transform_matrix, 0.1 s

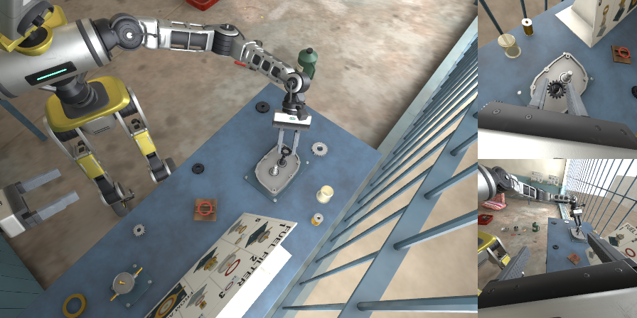R 428 -56 315, -23 94 -24, 87 31 38, 110. L 500 517 98, 54 -40 -74, -59 -81 1, 34. Base. Camera 821 162 905, -40 23 -89, 48 88 1
right matrix: -0.438 0.869 -0.230 0.428 0.124 0.312 0.942 -0.056 0.890 0.384 -0.244 0.315; gripper: 0.110
left matrix: 0.602 -0.588 0.540 0.500 -0.433 -0.809 -0.398 0.517 0.671 0.006 -0.742 0.098; gripper: 0.034
base: 0.000 0.000 0.000

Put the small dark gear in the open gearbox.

right matrix: -0.438 0.869 -0.230 0.428 0.124 0.312 0.942 -0.056 0.890 0.384 -0.244 0.316
left matrix: 0.606 -0.584 0.540 0.500 -0.432 -0.812 -0.393 0.518 0.668 0.005 -0.744 0.095; gripper: 0.024
